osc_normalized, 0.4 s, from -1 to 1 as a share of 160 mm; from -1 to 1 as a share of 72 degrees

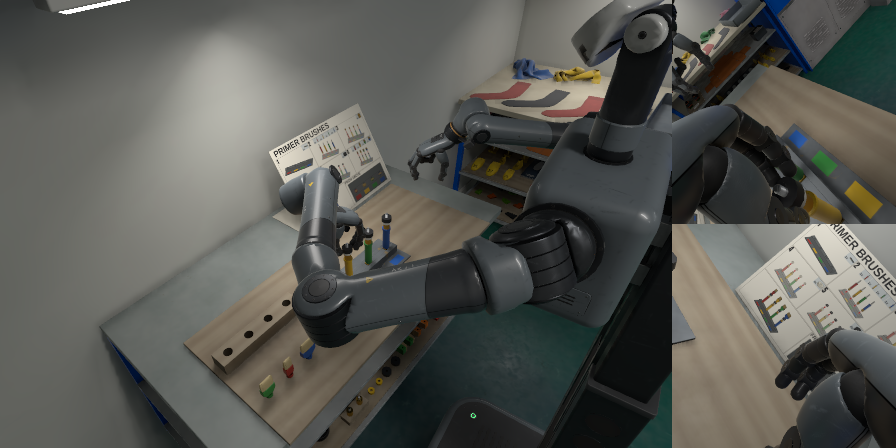R 475 -309 174, 1 0 -100, 94 35 0, 55, tips 16 10 124, 27 82 124, 6 82 124, -13 40 67. L 513 67 156, 0 1 -100, 37 93 0, 29, tips 18 -23 123, 25 -68 125, 6 -69 124, -14 -43 57. Camera 38 711 875, 48 -61 -63, -81 -58 -6

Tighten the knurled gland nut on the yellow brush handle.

[-0.001, -0.001, 0.000, 0.000, 0.000, -0.001, -0.15, 0.000, 0.000, 0.000, 0.000, 0.000, 0.000, 0.000, 0.000, 0.000, 0.000, 0.000, 0.000, 0.000, -0.006, -0.007, 0.006, 0.001, 0.584, 0.27, -0.006, -0.001, 0.000, 0.000, 0.000, 0.000, 0.000, 0.000, 0.000, 0.002, 0.005, 0.040]
